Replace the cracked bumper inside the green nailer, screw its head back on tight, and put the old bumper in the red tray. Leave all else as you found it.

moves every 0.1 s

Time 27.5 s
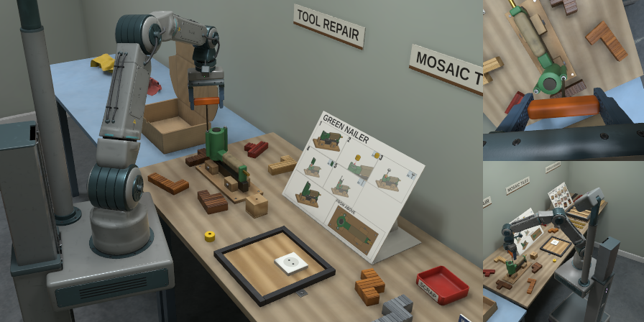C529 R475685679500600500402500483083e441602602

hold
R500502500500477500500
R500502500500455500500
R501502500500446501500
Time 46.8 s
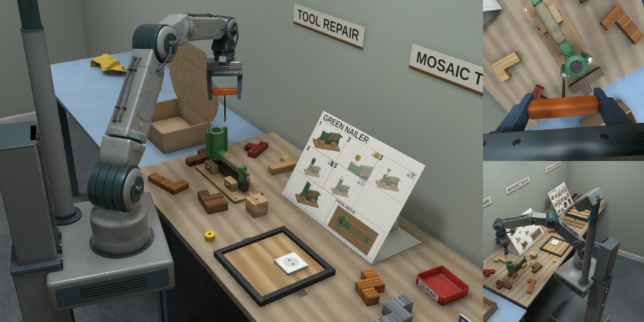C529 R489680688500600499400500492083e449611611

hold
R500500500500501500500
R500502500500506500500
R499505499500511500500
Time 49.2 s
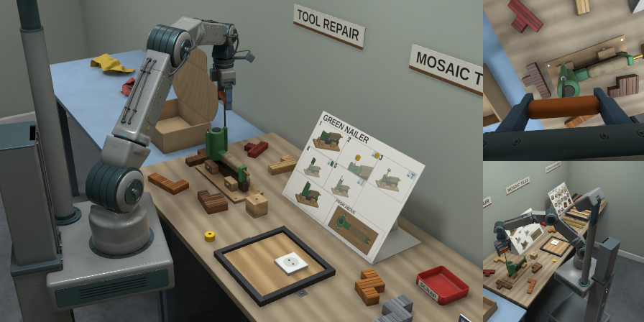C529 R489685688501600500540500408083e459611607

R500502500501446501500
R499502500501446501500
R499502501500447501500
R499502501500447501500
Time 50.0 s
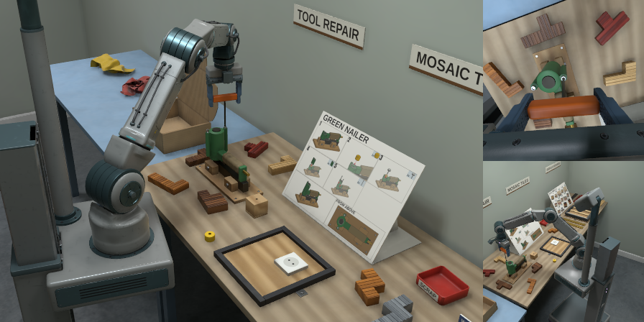C529 R489685688500600500590500543083e468613604

R500502499500447501500
R500502499500447501500
R500502499500447501500
R500502499499447501500
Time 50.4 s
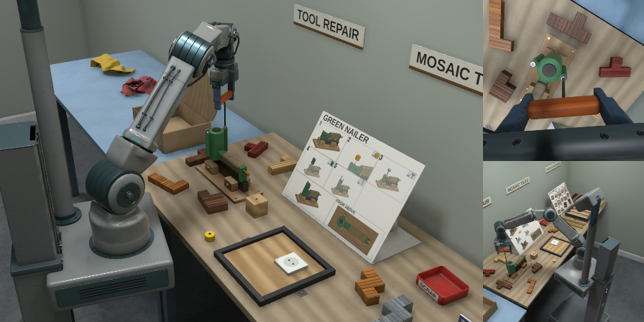C529 R489685688500600500533500594083e474616602

R500502499499446501500
R500502499500446501500
R500502499500447501500
R500501499499452501500
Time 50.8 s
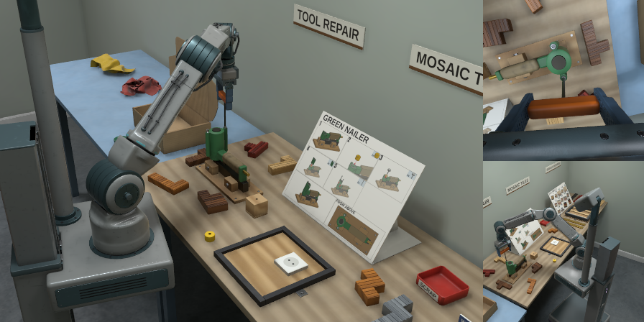C529 R489685688500600500455500590083e478618601

R500497499499474500500
R500494499500500500500
R500493499500526500500
R500496500500545500500
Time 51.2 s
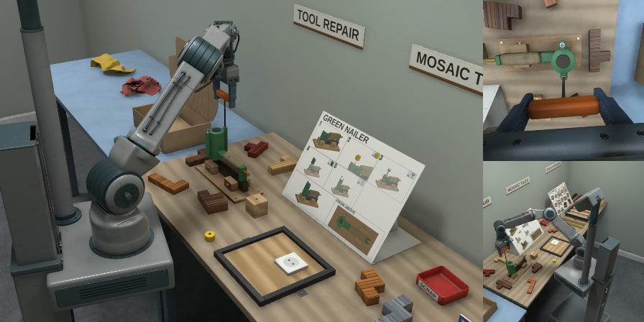C529 R489683688500600500450500587083e478618601

R500499501500552500500
R500500500500553500500
R499500500500553499500
R500500500500553499500
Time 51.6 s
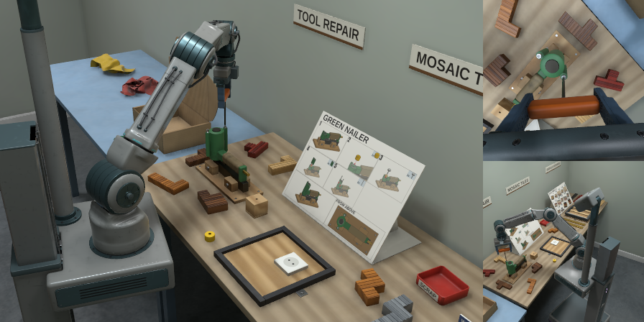C529 R489683688500600500527500596083e473615602

R500499500500553500500
R500499500500554500500
R501500500500554500500
R500500500500553500500
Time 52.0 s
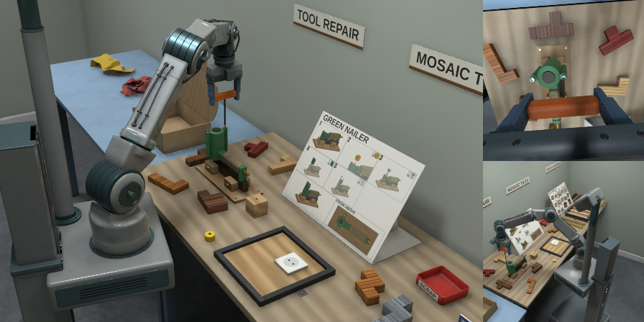C529 R489683688499600500588500547083e468613603

R500500500500553500500
R500499500500553499500
R500499500500553499500e493498503
R500499500500553500500
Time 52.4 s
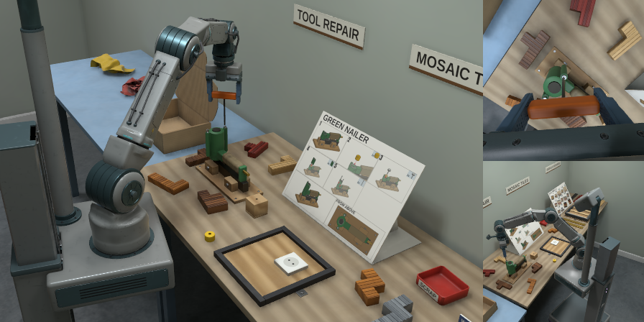C529 R489683688500600500595500469083e464612605

R501500499500554500500
R500500500500554500500
R500500500500553500500
R501500499500553499500
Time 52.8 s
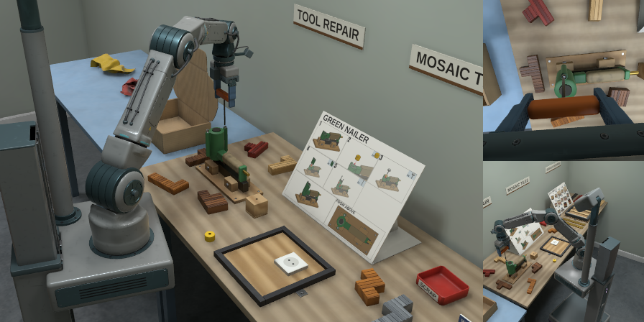C529 R489683688500600500544500410083e460611606

R500500499500553499500
R499499499500554500500
R500499500500554500500
R501500500500553499500
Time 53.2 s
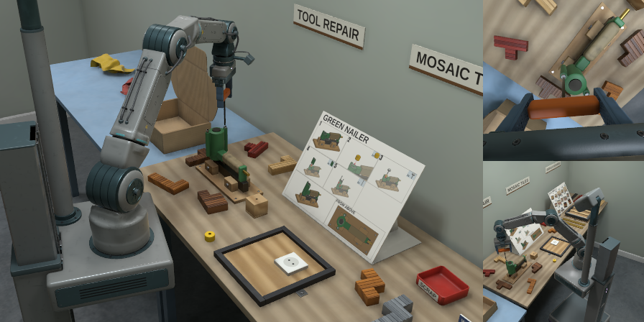C529 R489683688500600500465500406083e456611608

R500500499500553499500
R499499499501553499500
R499499499501553500500
R499500499500550500500
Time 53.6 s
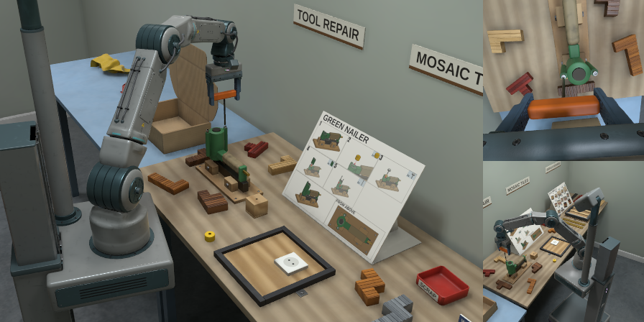C529 R489683688501600500408501460083e451611610

R500503500500531500500
R500505500500511500500
R500505499
R500504500
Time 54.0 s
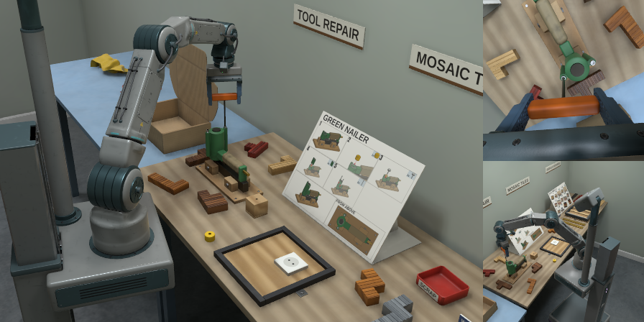C529 R489685688500600500401500487083e450611611

R500503500
hold
R500501500500500500500
hold
R500501500500496500500
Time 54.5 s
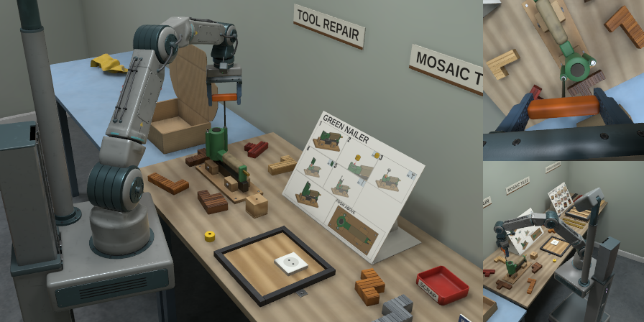C529 R489685688501600500401501486083e450611611

R500502500500477500500
R500502500500457500500
R501502501499447501500
R501502501499445501500
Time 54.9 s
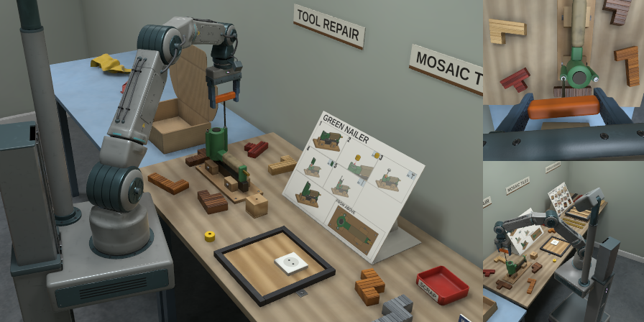C529 R489685688501600499428500431083e452611610

R501502500500445501500
R500502500501445501500
R500502501500445501500
R500502501500445501500
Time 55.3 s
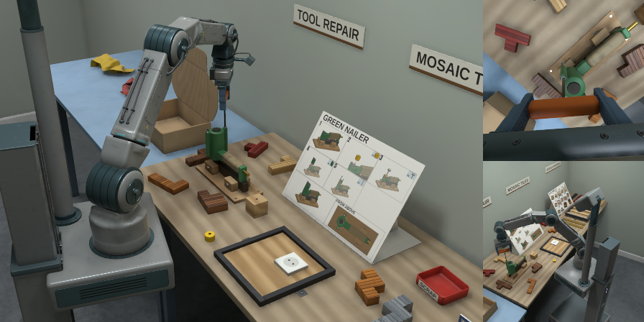C529 R489685688501600500501500400083e457611608

R500502501500445501500
R500502501500445501500
R500502501500445501500
R500502500501445501500
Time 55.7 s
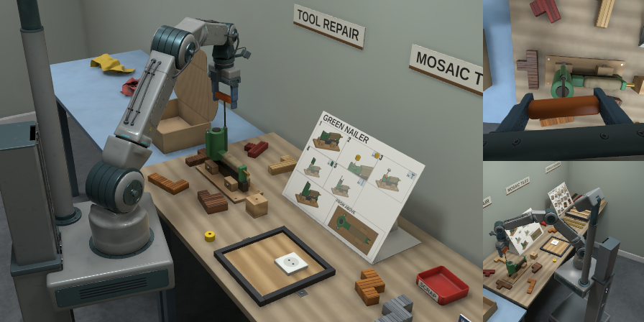C529 R489685688500600500574500432083e461612606

R499502500501445501500
R499502501500445501500
R499502501500445501500
R499502500500444501500
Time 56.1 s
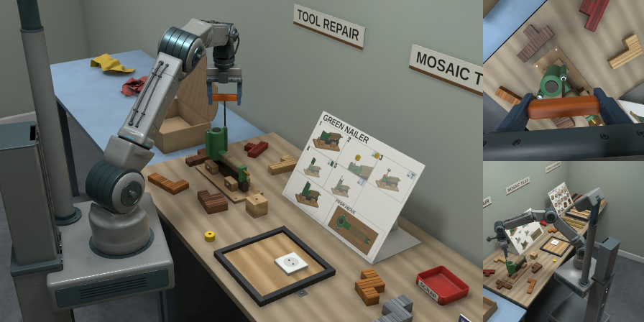C529 R489685688500600500600500507083e466613604

R499502500500444501500
R500502500500445501500
R500502500500445501500
R500502499500445501500e516506495
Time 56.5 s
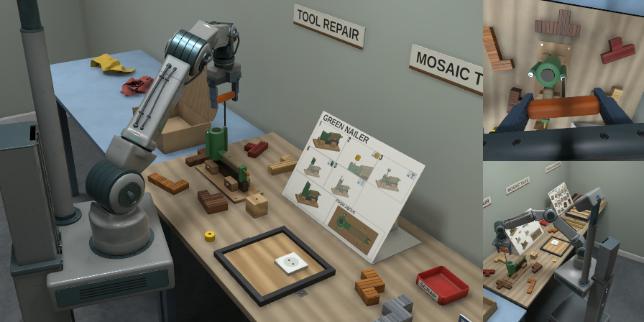C529 R489685688500600500562500578083e471614603

R500502499500445501500
R500502499500445501500
R500502499499445501500
R500502499499445501500
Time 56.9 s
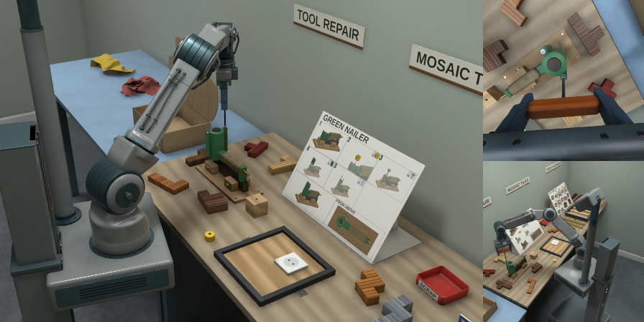C529 R489685688500600499486501599083e476617602

R500502499499445501500
R500501499500449501500
R501498499
R501494499500500501500
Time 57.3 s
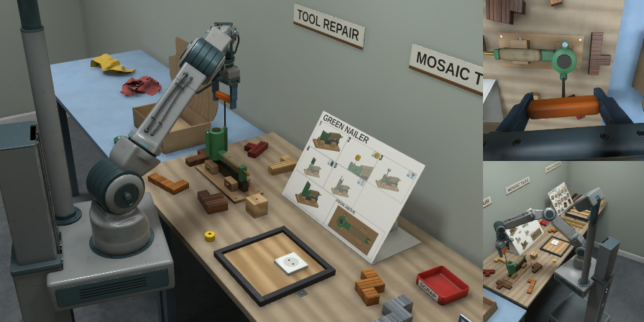C529 R489684688500600499437500578083e480619601

R500493499500527500500
R499496499500544499500
R499499500500551500500
R500500501500553500500
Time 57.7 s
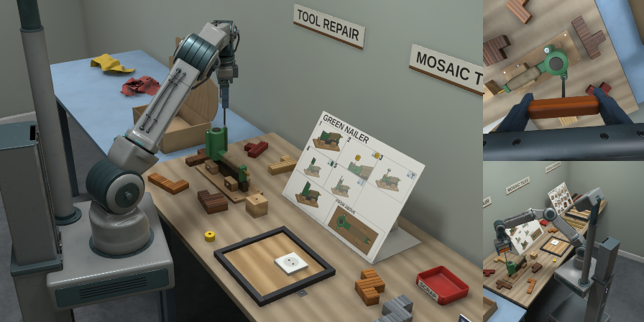C529 R489683688499600500497500600083e476617601

R501499501500554500500
R500500500500553499500
R500500500500553499500
R500499500500553500500
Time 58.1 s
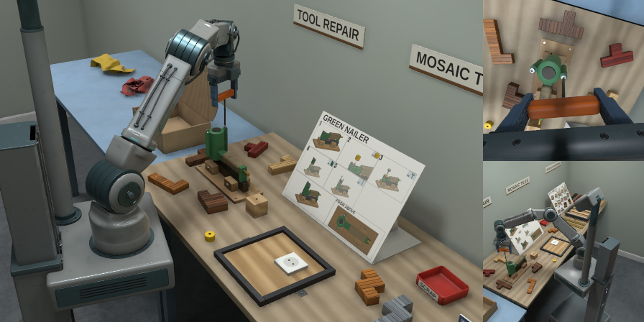C529 R489683688500600500570500571083e471614602

R500499500500553500500
R500500500500554500500
R500500500500554500500
R500500500500553500500e493498503
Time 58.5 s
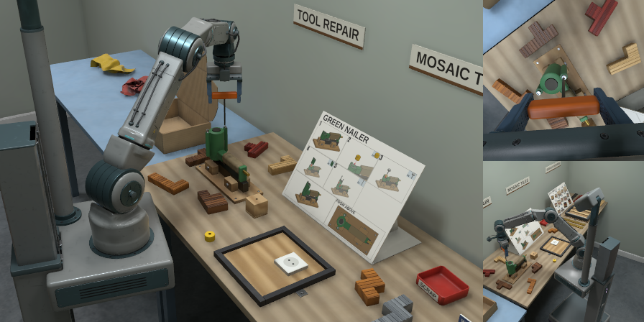C529 R489683688500600501600501499083e466612604

R500499500500553500500
R501499499500553500500
R500499500500553499500
R500500500500554499500
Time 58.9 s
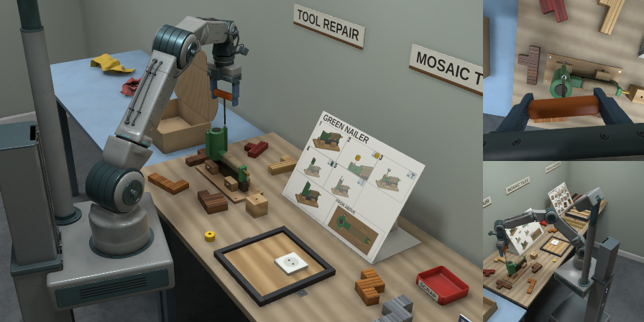C529 R489683688500600501569500427083e462611605

R500500500500554500500
R501500499500553500500
R501500499500553500500
R500500499500553499500
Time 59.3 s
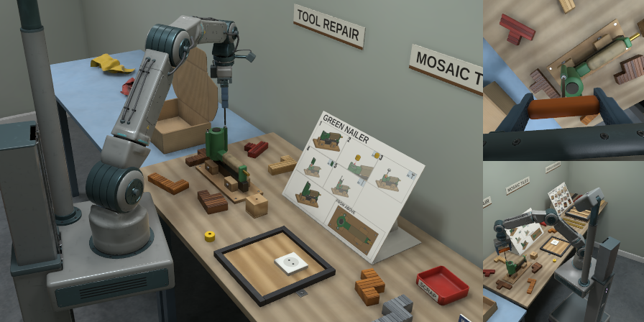C529 R489683688500600500495500400083e458611607

R499499499500553499500
R499499499500554500500
R500500499500554500500
R501500500500553499500
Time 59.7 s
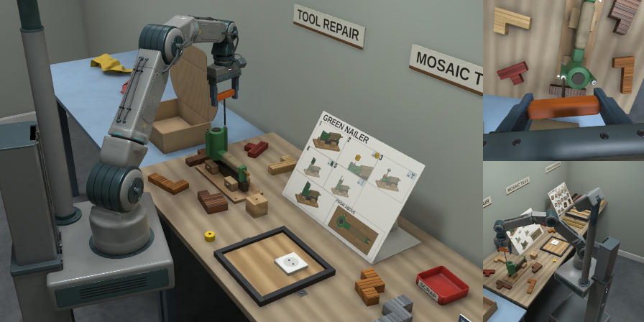C529 R489683688500600499424500435083e454611609

R500500500500553499500
R499500499501550499500
R499502499500531500500
R500504500500511500500
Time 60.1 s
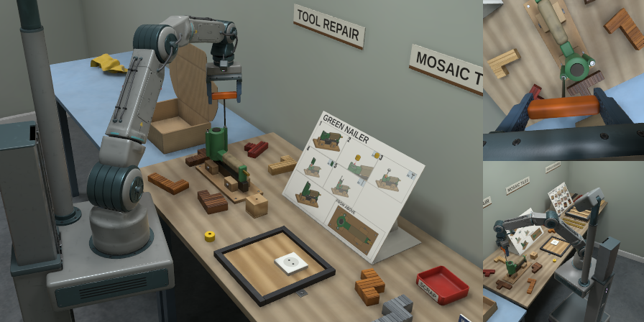C529 R489683688500600499401500487083e450611611

R500506501
R500505500
hold
hold
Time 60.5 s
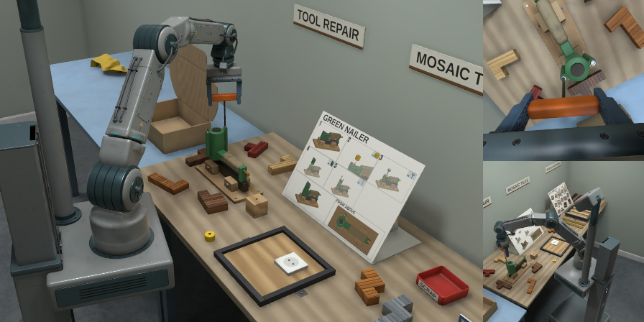C529 R489685688501600500401501487083e450611611

R501502500500477500500
R501502500500455501500
R501502500500446501500
R501502501500445500500
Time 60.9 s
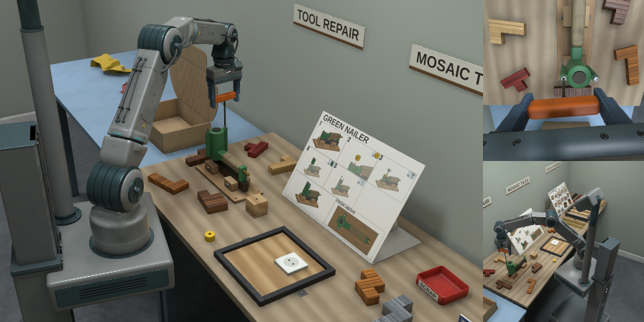C529 R489685688501600500427500431083e453611610

R500502501500444500500
R501502501500444500500
R501502501500445501500
R500502501500445501500
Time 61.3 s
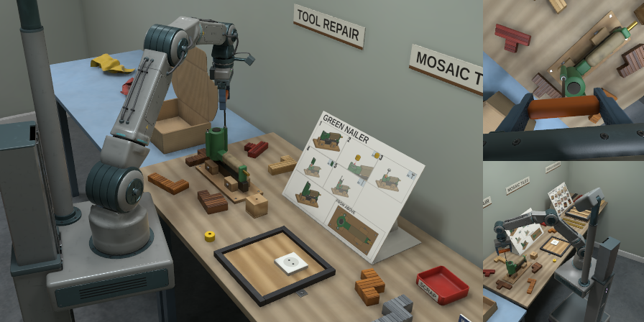C529 R489685688501600500501500400083e457611608

R500502501500445501500
R500502501500445501500
R500502500501444501500
R500502500501444501500
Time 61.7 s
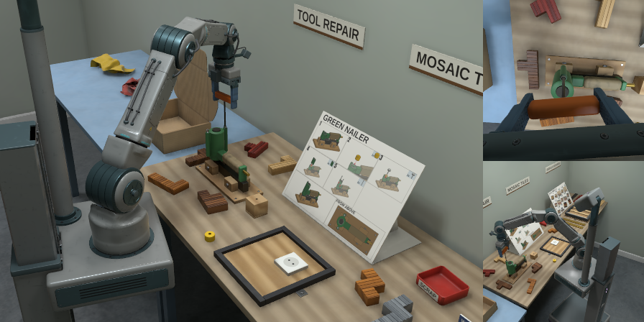C529 R489685688500600501574500432083e461611606

R500502501500445500500
R500502501500445500500
R500502500500445501500e516505495
R500502500500444501500
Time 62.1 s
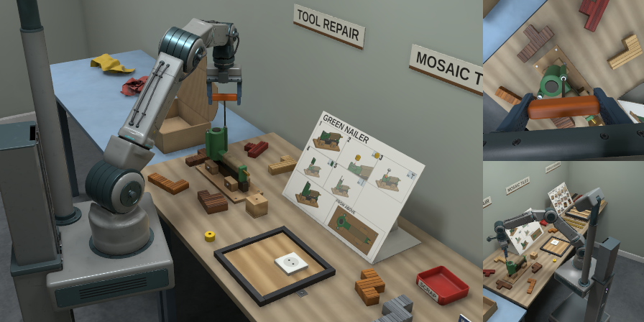C529 R489685688500600500600500507083e467613604

R500502500500444501500
R500502500500445501500
R500502500500445501500
R500502499500445501500
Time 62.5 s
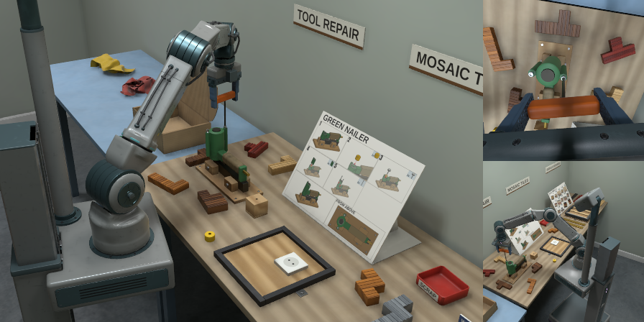C529 R489684688500600500563500578083e472615603

R500502499500445501500
R500502499500444501500
R500502499500444501500
R500502499500445501500
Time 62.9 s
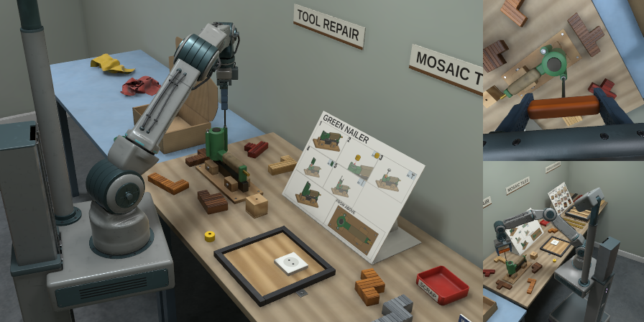C529 R489684688500600500486500599083e476617601

R500502499500445501500
R501501499499449501500
R500498499
R500494499500500500500
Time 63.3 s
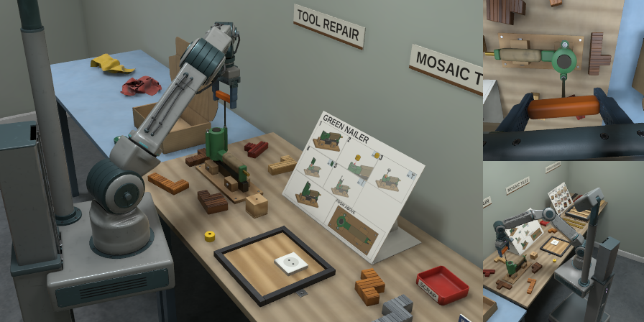C529 R489684688500600499437500578083e480620601

R500493499500526500500
R500496499500544500500
R500500501500552499500
R499500501500553499500e491495502
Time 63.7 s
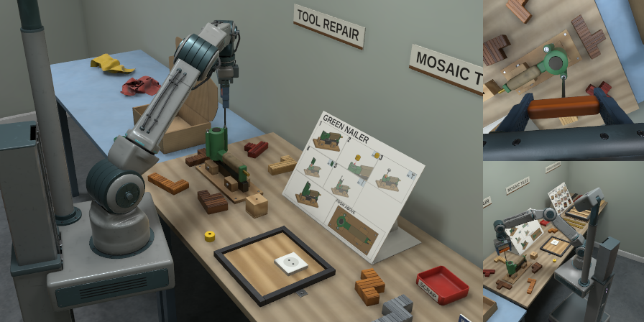C529 R489683688500600500498500600083e476617601

R499499500500553500500
R501500500500553500500
R501500500500553500500
R499499500500553500500
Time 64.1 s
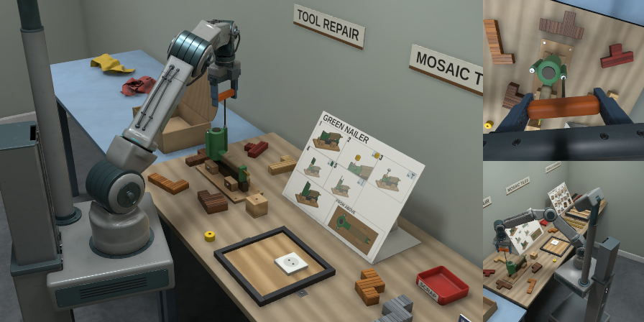C529 R489683688499600500570500571083e472615602

R500499500500554499500
R501500500500554499500
R500500500500553500500
R500499500500553500500
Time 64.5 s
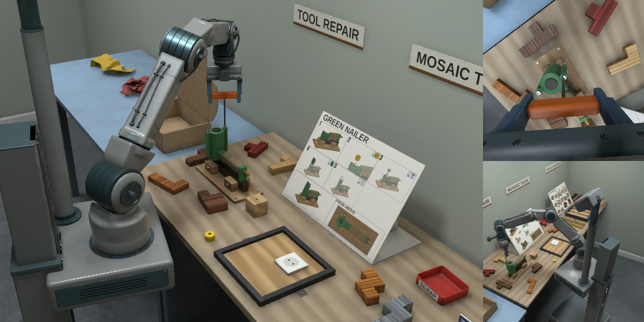C529 R489683688500600500600500499083e467613604

R501499500500553500500
R500499500500553500500
R500500499500554500500
R500500499500554499500
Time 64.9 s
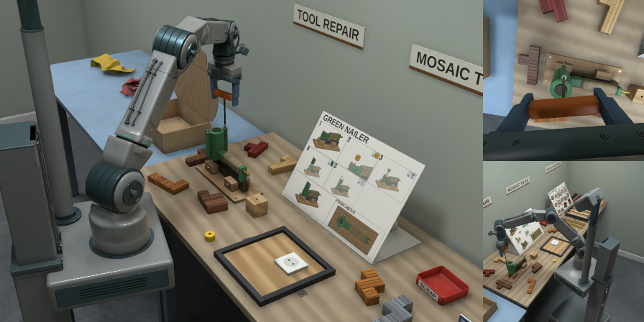C529 R489683688500600501568500427083e462611605

R500500500500553499500
R500499500500553500500
R501499499500553500500
R500500499500553500500
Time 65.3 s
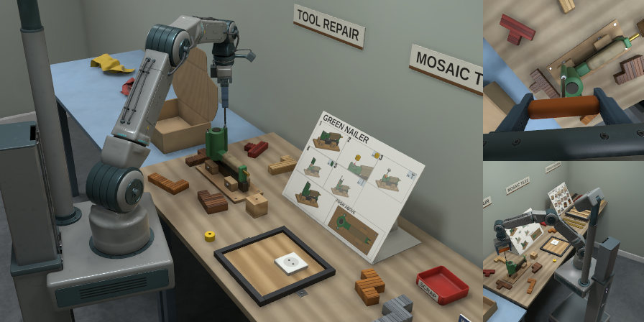C529 R489683688500600500495500400083e458611607

R499500499500554499500
R500500499500554499500
R500499499500553499500
R500500500500553500500
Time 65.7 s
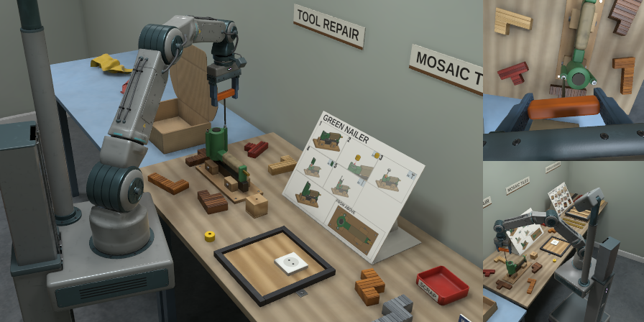C529 R489683688501600499424500434083e453611609

R499500500501553500500
R500500500500550499500
R500502499500531499500
R500505500500511500500
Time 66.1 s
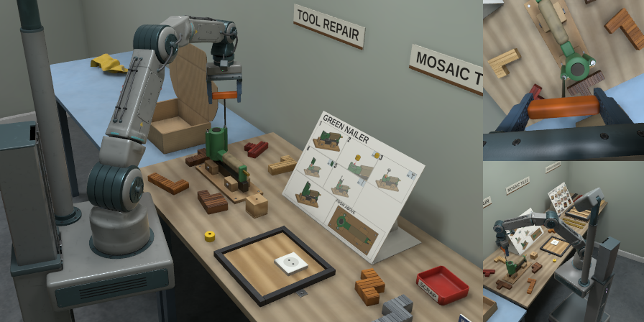C529 R489684688501600499401501486083e450611611

R500505500
R500504499
R500503499
hold
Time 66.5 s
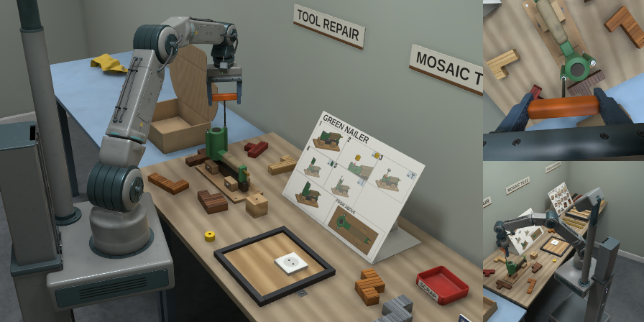C529 R489685688501600500401501487083e450611611

hold
R500502500499477500500
R500502500500455500500
R501502500500446501500
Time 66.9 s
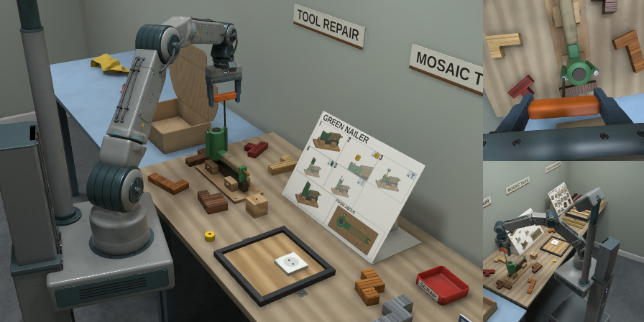C529 R489685688501600500415501447083e451611610

R501502501500445501500
R501502501499445500500
R500502501500445500500
R500502501500444501500e514500493
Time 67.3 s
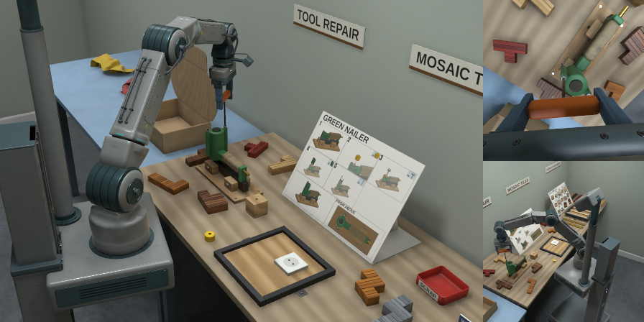C529 R489684688501600500480500402083e456611608

R500502501500444501500
R500502501500445501500
R500502501500445501500
R500502501500444501500
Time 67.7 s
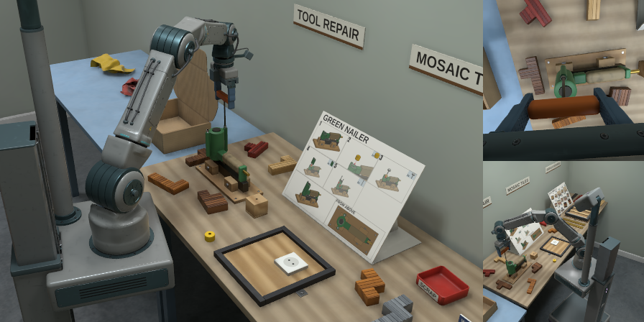C529 R489684688501600500558500419083e461611606

R500502500501444501500
R500502500501445501500
R500502501500445500500
R500502501500445500500
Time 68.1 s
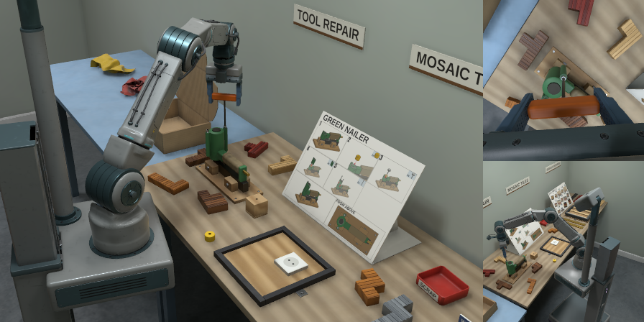C529 R489684688500600500599500487083e466612604

R500502500500445501500
R500502500500445501500
R500502500500444501500
R500502500500444501500
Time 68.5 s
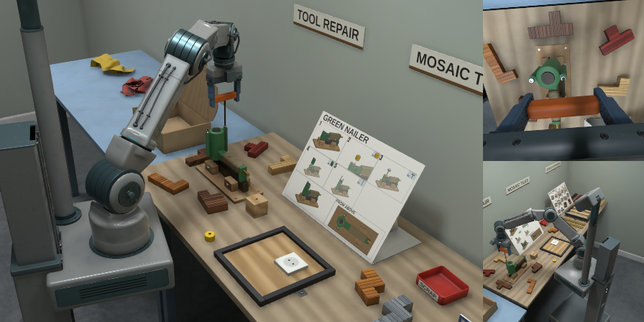C529 R489684688500600500577500564083e470614603

R500502499500445501500
R500502499500445501500
R500502499500445501500e515509496
R500502499500445501500
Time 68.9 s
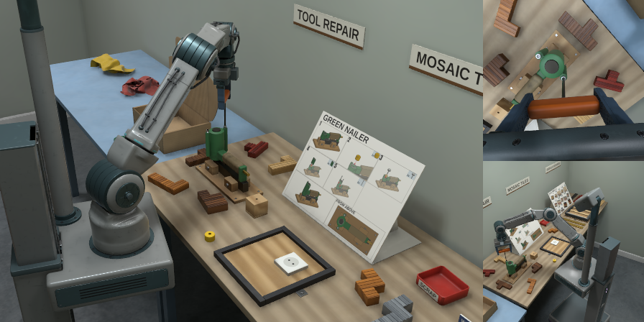C529 R489684688500600500506500600083e476617602

R500502499500444501500
R500502499499444500500
R500502499499449500500
R501498499
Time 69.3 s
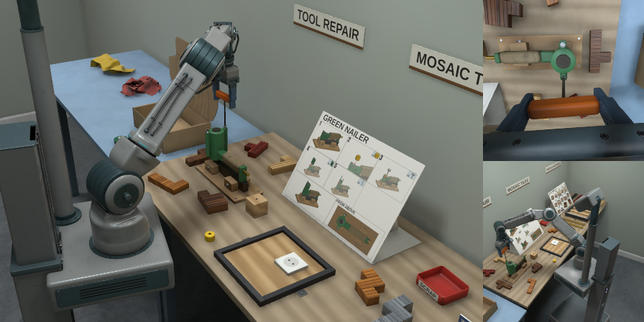C529 R489684688501600499437501578083e480619601

R501494499500500501500
R500493499500526500500
R499497500500544499500
R499499501500552500500
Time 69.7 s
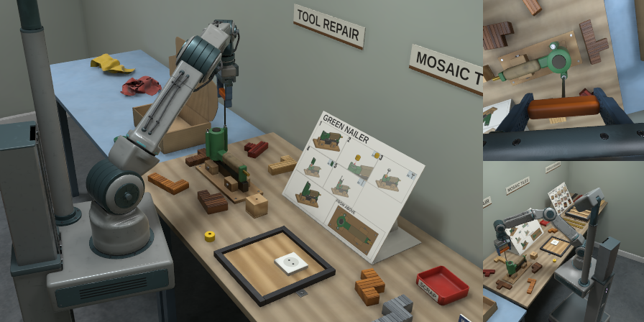C529 R489683688500600500477500597083e478618601

R500500500500553500500
R501499499500553500500
R500499500500553500500
R500500501500554499500
